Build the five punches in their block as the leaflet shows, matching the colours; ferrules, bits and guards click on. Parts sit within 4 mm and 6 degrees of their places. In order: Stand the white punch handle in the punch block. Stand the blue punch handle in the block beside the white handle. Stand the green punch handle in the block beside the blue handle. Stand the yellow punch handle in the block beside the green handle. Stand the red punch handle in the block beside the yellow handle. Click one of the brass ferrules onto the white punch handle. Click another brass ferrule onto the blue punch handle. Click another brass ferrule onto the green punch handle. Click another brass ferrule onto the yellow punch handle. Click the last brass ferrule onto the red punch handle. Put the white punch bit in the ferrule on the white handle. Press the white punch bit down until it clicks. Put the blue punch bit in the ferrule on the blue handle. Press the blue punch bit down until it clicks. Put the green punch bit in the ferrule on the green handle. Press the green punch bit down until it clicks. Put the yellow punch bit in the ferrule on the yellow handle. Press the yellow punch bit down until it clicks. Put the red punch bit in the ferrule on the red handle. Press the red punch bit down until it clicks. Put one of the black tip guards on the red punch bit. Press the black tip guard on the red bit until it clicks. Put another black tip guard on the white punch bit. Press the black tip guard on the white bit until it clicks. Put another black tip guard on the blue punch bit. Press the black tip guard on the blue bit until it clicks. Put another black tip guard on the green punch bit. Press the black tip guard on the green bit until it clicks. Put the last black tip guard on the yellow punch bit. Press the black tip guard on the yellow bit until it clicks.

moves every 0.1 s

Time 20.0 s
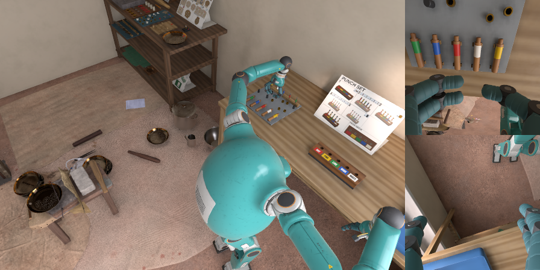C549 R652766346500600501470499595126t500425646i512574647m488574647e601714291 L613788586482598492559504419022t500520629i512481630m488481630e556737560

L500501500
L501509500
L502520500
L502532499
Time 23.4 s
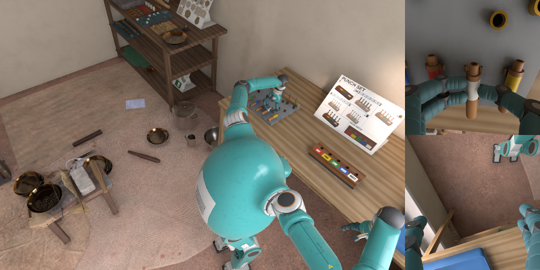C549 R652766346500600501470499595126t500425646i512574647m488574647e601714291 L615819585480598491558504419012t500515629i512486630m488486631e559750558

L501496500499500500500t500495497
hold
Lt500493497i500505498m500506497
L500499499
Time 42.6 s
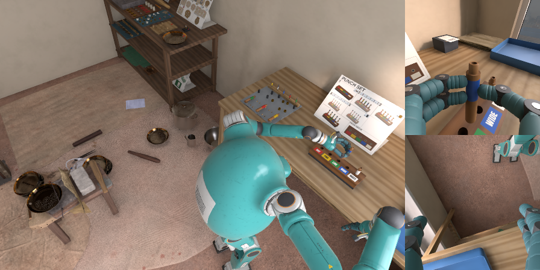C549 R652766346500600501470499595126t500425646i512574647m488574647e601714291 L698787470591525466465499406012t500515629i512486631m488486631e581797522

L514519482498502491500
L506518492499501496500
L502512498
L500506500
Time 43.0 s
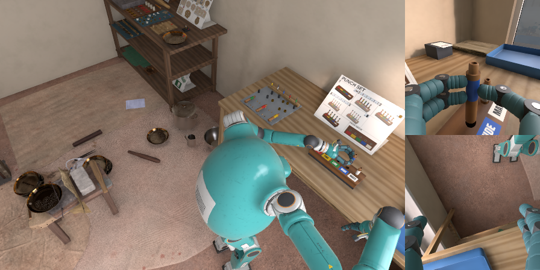C549 R652766346500600501470499595126t500425646i512574647m488574647e601714291 L701793465592517464463500407012t500515629i512486631m488486631e581800516

hold
hold
hold
L500501500499500498500e497505495
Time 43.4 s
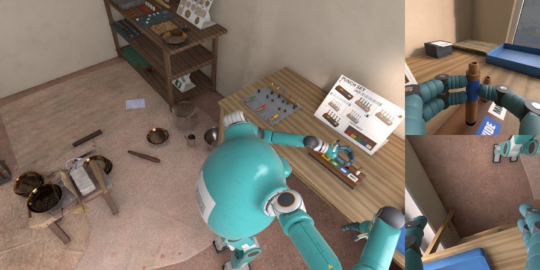C549 R652766346500600501470499595126t500425646i512574647m488574647e601714291 L701794465591517464463500407012t500515629i512486631m488486631e581800516

L500504500498500494500e492511489
L500507500498500493500e491511489
L500505500e495506493
L500505500499500499500
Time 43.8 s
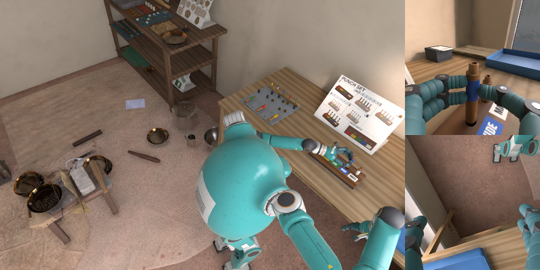C549 R652766346500600501470499595126t500425646i512574647m488574647e601714291 L701796465592509463463500407012t500515629i512486631m488486631e578804513

L500506500
L500506500
L500506500
L500506500e498503496
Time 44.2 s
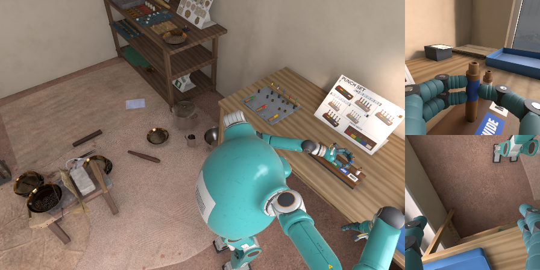C549 R652766346500600501470499595126t500425646i512574647m488574647e601714291 L701799465592509463463500407012t500515629i512486631m488486631e578804512

L500506500e498504495
L500505500
L500505500
L500506500
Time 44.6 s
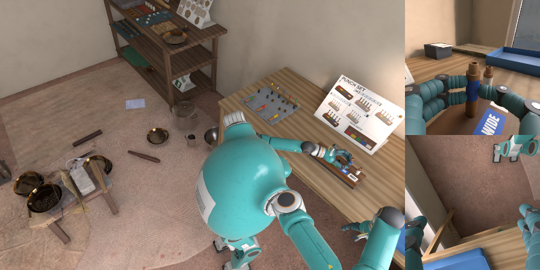C549 R652766346500600501470499595126t500425646i512574647m488574647e601714291 L701801465592509463463500407012t500515629i512486631m488486631e577806511

L499506500
L500505500
L500505500e498502496
L500506500e498503495
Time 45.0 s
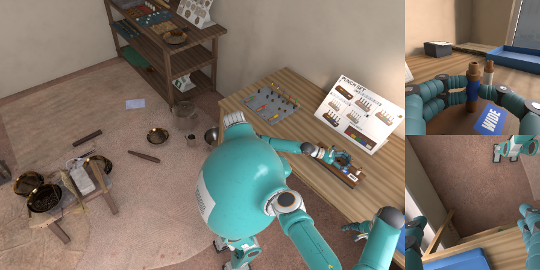C549 R652766346500600501470499595126t500425646i512574647m488574647e601714291 L701804465592509463463500407012t500515629i512486631m488486631e576806510

L500506500
L500506500
L500505500t500488491i500505498m500514491
L500506500
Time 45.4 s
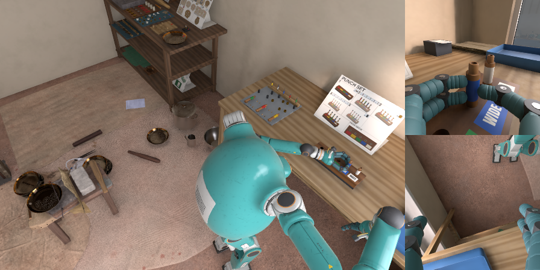C549 R652766346500600501470499595126t500425646i512574647m488574647e601714291 L701806465592509463463500407012t500515629i512486631m488486631e576807510

L500506500
L500505500
hold
L500500500500500500500
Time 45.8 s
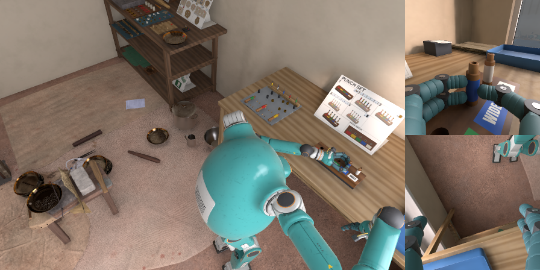C549 R652766346500600501470499595126t500425646i512574647m488574647e601714291 L701807465593508463463500407012t500515629i512486631m488486631e576806510

hold
hold
hold
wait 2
L500500500500500501500t500490494i500504499m500512493
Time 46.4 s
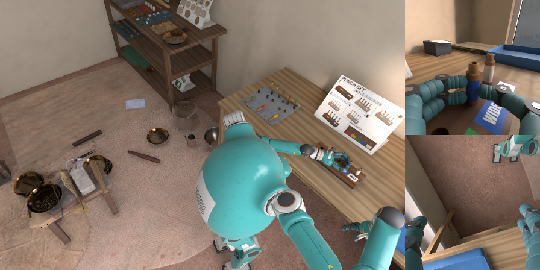C549 R652766346500600501470499595126t500425646i512574647m488574647e601714291 L701807465593508463463500407012t500515629i512486631m488486631e576807510

Lt500496498i500502500m500505498
Lt500501500i500499500m500499500
Lt500502500i500498500m500498500
Lt500504500i500496500m500496500
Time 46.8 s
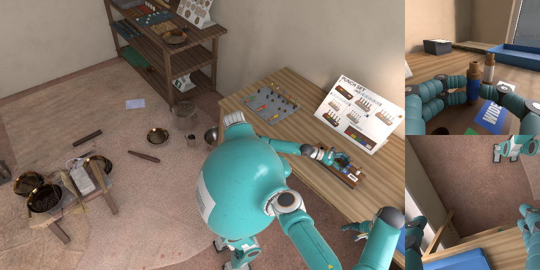C549 R652766346500600501470499595126t500425646i512574647m488574647e601714291 L701807465592509463463500407013t500516629i512485632m488485631e576807510

Lt500505500i500495500m500495500
Li500496499
hold
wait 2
L499500501
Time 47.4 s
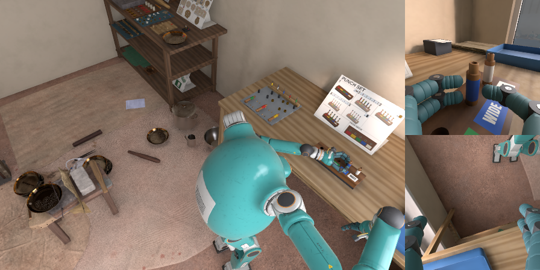C549 R652766346500600501470499595126t500425646i512574647m488574647e601714291 L701807465592509463463500407023t500520629i512480631m488481631e576807510

L492496503
L483491507
L474489517501499504500
L468489526502497509500
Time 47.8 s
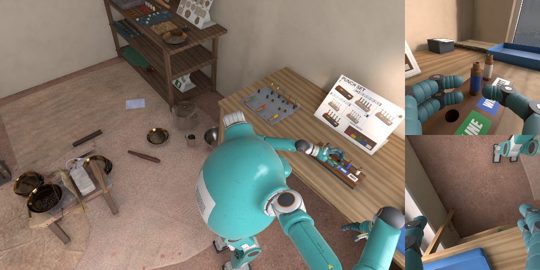C549 R652766346500600501470499595126t500425646i512574647m488574647e601714291 L693803471592514464464499407023t500520629i512480631m488481631e570808512

L466491533503496513500
L466493537504495516500
L466494539504495517500
L467495540503495517500
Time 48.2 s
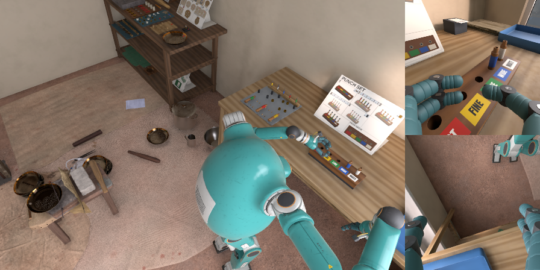C549 R652766346500600501470499595126t500425646i512574647m488574647e601714291 L678801487589537473472497404023t500520629i512480631m488481631e559806522

L467495540503495517500
L466494540504495517500
L466494540504495518500
L467495541503495518500
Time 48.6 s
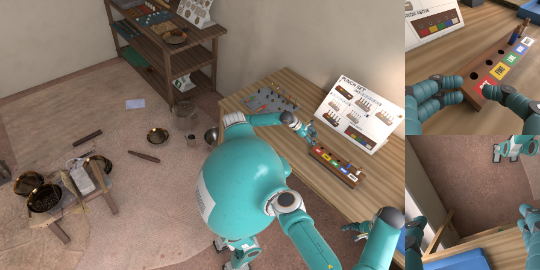C549 R652766346500600501470499595126t500425646i512574647m488574647e601714291 L664799503580557481479496402023t500520629i512480631m488481631e553796536

L467495541503495518500
L467495540504495518500e489472524
L467494540504495517500e490472520
L467495540504494517500e489471519
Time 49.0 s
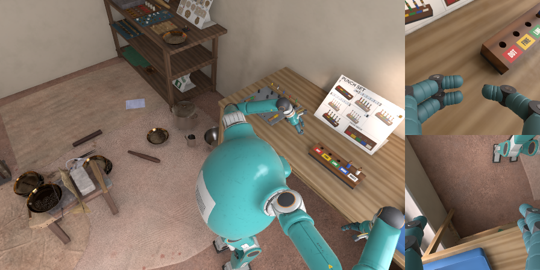C549 R652766346500600501470499595126t500425646i512574647m488574647e601714291 L649797521563577490487498401023t500520629i512480631m488481631e547784547

L468495540504494517500e490470518
L467496540503495518500e490471516
L468496540502494517500e489474512
L468497540501492515500e487477509
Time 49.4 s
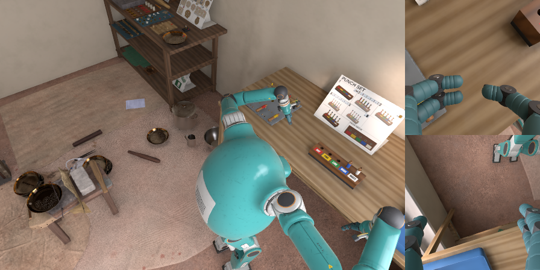C549 R652766346500600501470499595126t500425646i512574647m488574647e601714291 L632796542540592500498501400023t500520629i512480631m488481631e542772553

L466499540500490513500e482481507
L466501540498489511500e480486504
L467501541497488509500
L467501541497488509500
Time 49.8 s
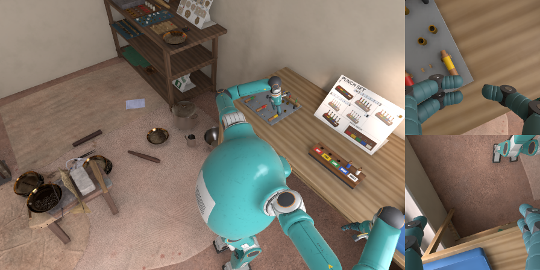C549 R652766346500600501470499595126t500425646i512574647m488574647e601714291 L617796560524597502515498401023t500520629i512480631m488481631e533764556

L467502540497488509500e483482503
L467501540497487509500e484475504
L466502540497487509500
L466501541497488509500
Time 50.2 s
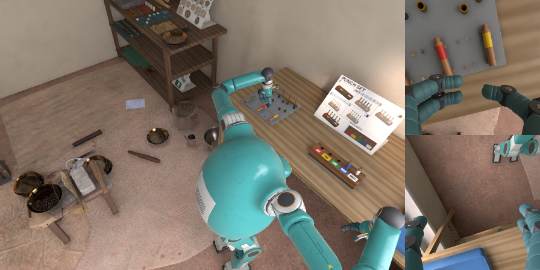C549 R652766346500600501470499595126t500425646i512574647m488574647e601714291 L602797578511599500534497406023t500520629i512480631m488481631e526756557

L467502540497488510500e496477503
L467501541498488510500e498475503
L466501541498488509500e504485503
L466502541497487509500
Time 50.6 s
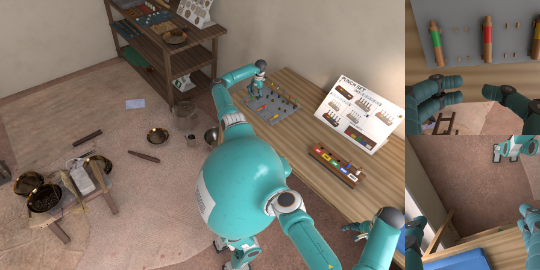C549 R652766346500600501470499595126t500425646i512574647m488574647e601714291 L587798596497600496551498414023t500520629i512480631m488481631e526747558

L467502541497487509500
L467502541497488509500
L471502535498490508500
L476501528499491507500
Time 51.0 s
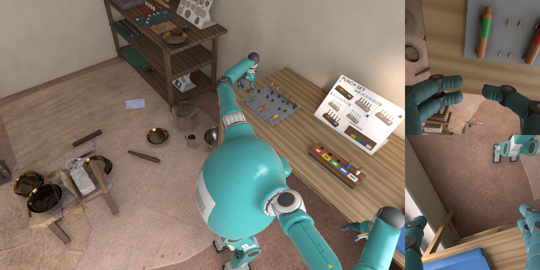C549 R652766346500600501470499595126t500425646i512574647m488574647e601714291 L575799611487599490564501423023t500520629i512480631m488481631e535745560

L484501518500494505500
L491501510500497503500
L497501505
L500501502500500501500
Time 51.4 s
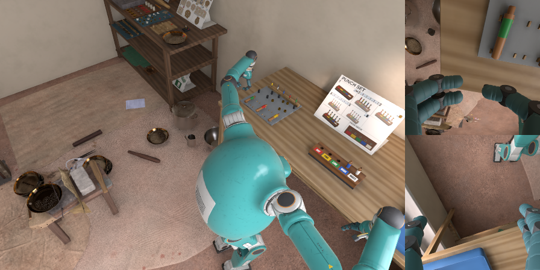C549 R652766346500600501470499595126t500425646i512574647m488574647e601714291 L570799617483598488569504427023t500520629i512480631m488481631e541745560

hold
L500500500
B500500499
B499503490
B496509475
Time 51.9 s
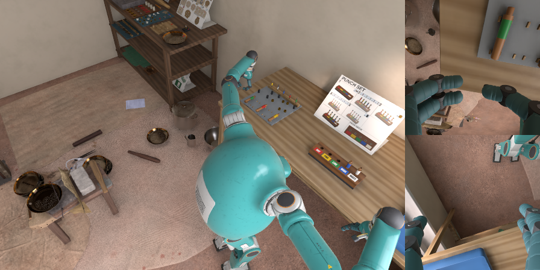C549 R652766346500600501470499595126t500425646i512574647m488574647e600714291 L570799617482598488568504427023t500520629i512480631m488481631e543745561

B494515461
B494516458
B495512467
B497505485
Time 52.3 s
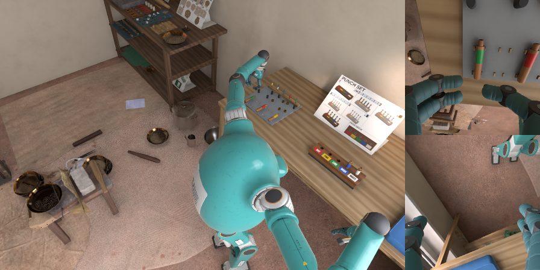C549 R638766341501600501482499598126t500425646i512574647m488574647e580714291 L589799620481598490559504419023t500520629i512480631m488481631e554745566

hold
hold
hold
hold
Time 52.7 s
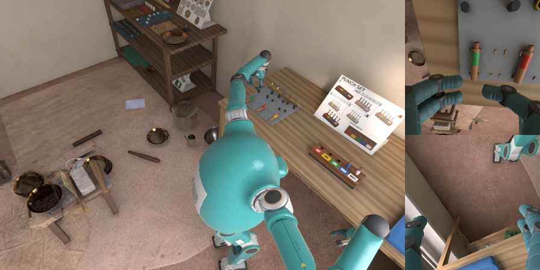C549 R638766340500600501482499598126t500425646i512574647m488574647e580714291 L590799619481598491559504419023t500520629i512480631m488481631e555745566

hold
hold
hold
L500509500
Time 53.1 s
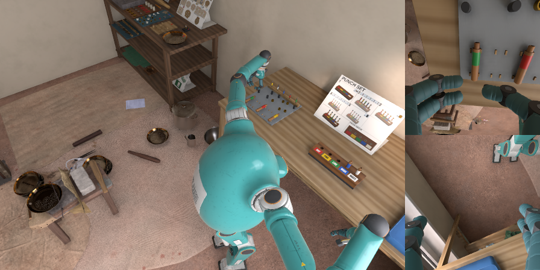C549 R638766340500600501482499598126t500425646i512574647m488574647e580714291 L590799619481598491559504419023t500520629i512480631m488481631e555745566

L500519500
L500526500
L500527500501500499500
L500521500
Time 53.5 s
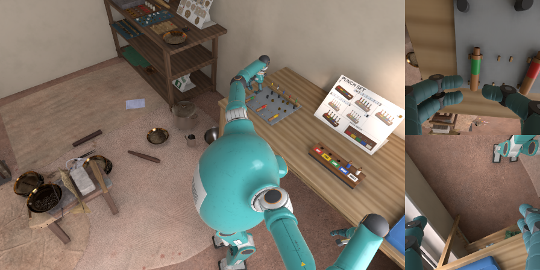C549 R638766340500600501482499598126t500425646i512574647m488574647e580714291 L590809619481598491559504419023t500520629i512480631m488481631e555749566

L500512500
L501505501
hold
L500500500
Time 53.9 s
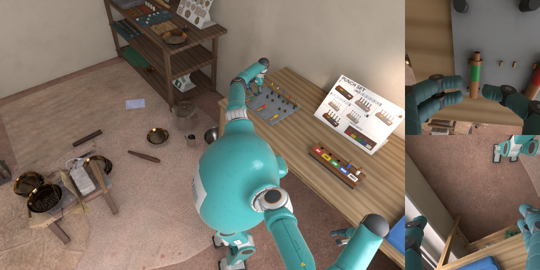C549 R638766340500600501482499598126t500425646i512574647m488574647e580714291 L591812619482598491559504419023t500520629i512480631m488481631e555751565

hold
L500501500
L500504499
L500509499
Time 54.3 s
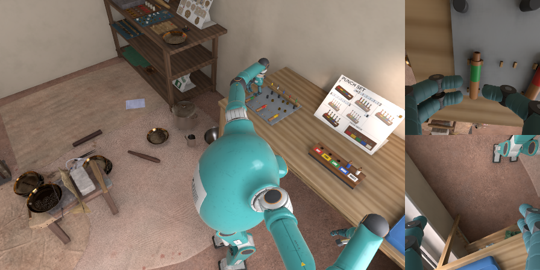C549 R637766340500600501482499598126t500425646i512574647m488574647e580714291 L590813619482598492559504419023t500520629i512480631m488481631e555751565

L500514499500500501500
L500518499
L500517499
L500515499
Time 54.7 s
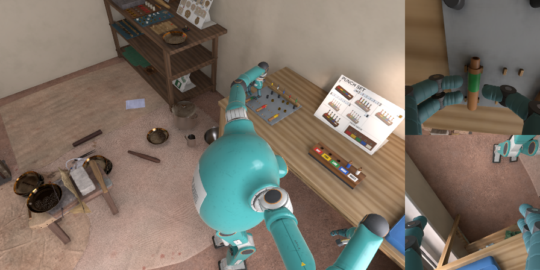C549 R638766340500600501482499598126t500425646i512574647m488574647e580714291 L590820618481598491559504419023t500520629i512480631m488481631e556754565

L500511500
L500506500
L500502500
hold
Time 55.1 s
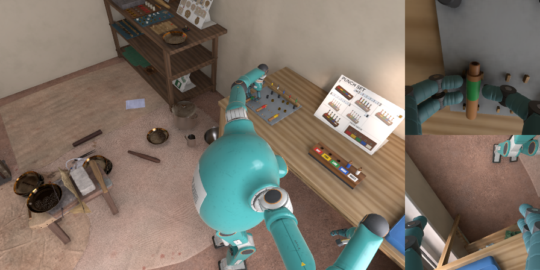C549 R637766340500600501482499598126t500425646i512574647m488574647e580714291 L590823618481598491559505419023t500520629i512480631m488481631e557756564

Lt500495500i500505500m500505500
Lt500494500
Li500505500m500506500
L500501500499500500500t500497500i500500499m500506499
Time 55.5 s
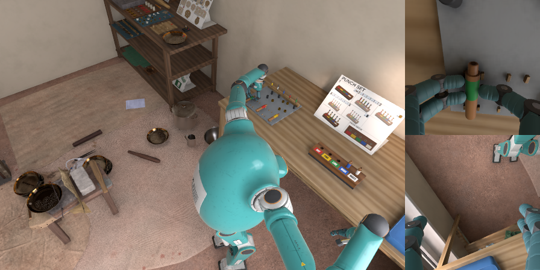C549 R637766340500600501482499598126t500425646i512574647m488574647e580714291 L590823618481598492559505419015t500515629i512482632m488485631e557756564

Lt500498500m500506499
Lt500498498i500505498m500503498
Lt500493495i500509496m500507496
Lt500490492i500512494m500510493
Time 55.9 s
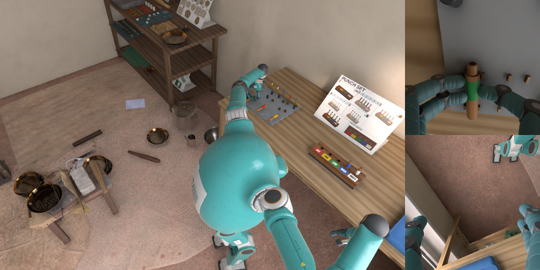C549 R637766340500600501482499598126t500425646i512574647m488574647e580714291 L590823619481598491559504419013t500515629i512483631m488486631e558756564

L501500499
L501496499t500489494i500512495m500512494
L501492499
L501486500
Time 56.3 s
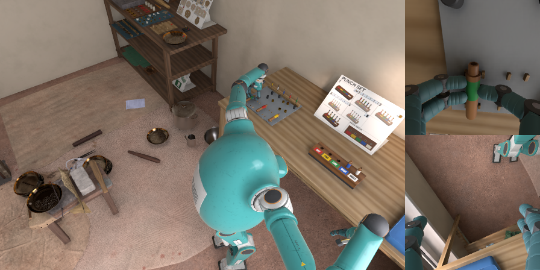C549 R637766340500600501482499598126t500425646i512574647m488574647e580714291 L590822618481598491559504419012t500515629i512486630m488486631e557755564

L499484500t500488492i500508496
L499489500
hold
hold
hold
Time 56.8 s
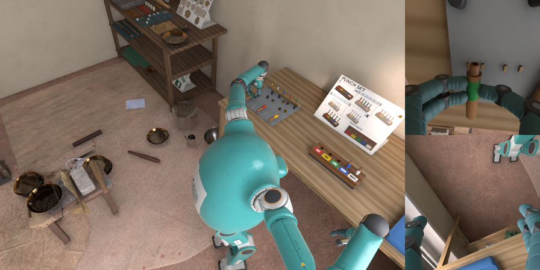C549 R637766340500600501482499598126t500425646i512574647m488574647e580714291 L590817618481598491559504419011t500515630i512487630m488487631e556753565

L506495493
L512489485500501500500
L519485476501503498500e483498501
L524484468501506495500
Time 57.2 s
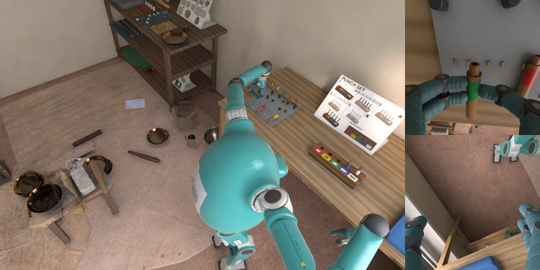C549 R637766340500600501482499598126t500425646i512574647m488574647e580714291 L594814614481598492558504418011t500515630i512487630m488487631e551752566

L527483462502509493500
L529483460502510491500
L529485459502511490500
L530484459502512490500e492499500
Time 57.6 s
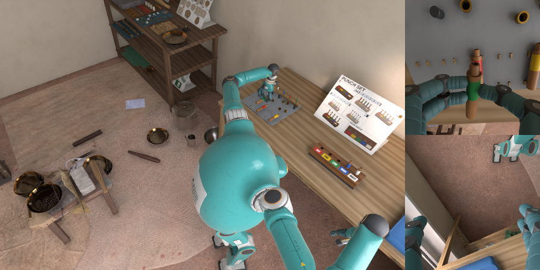C549 R637766340500600501482499598126t500425646i512574647m488574647e580714291 L607806595493600498544501410011t500515630i512487630m488487631e543749566

L530484459502512491500e497504499
L530485459502511491500i500507497
L530485459502511490500
L529485460502512490500
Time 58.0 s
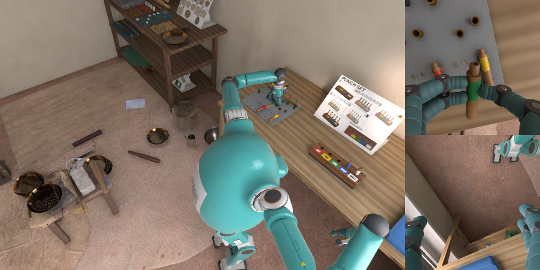C549 R637766340500600501482499598126t500425646i512574647m488574647e580714291 L621799576507600502528500404011t500515630i512487630m488487631e543750566

L530484460502512490500
L529485459501511491500
L529485460502511491500e517508499
L529486460502512490500e519510498
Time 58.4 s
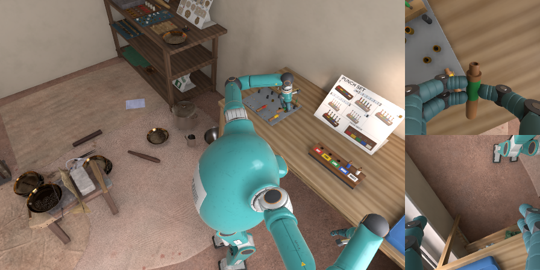C549 R638766340500600501482499598126t500425646i512574647m488574647e580714291 L634792558522598503510501401011t500515630i512486630m488487631e549752566

L530487459502512490500e521511497
L530488460501510489500
L530493460499508486500
L529497459497506483500
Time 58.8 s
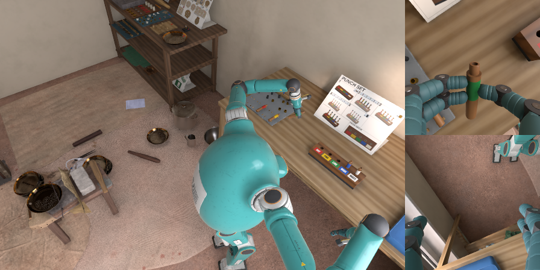C549 R638766340500600501482499598126t500425646i512574647m488574647e580714291 L647787540539592500495502400011t500515629i512486630m488487631e557757564

L529500459496505482500
L529501460496505482500
L529501461496505482500e512530487
L528501461497505482500
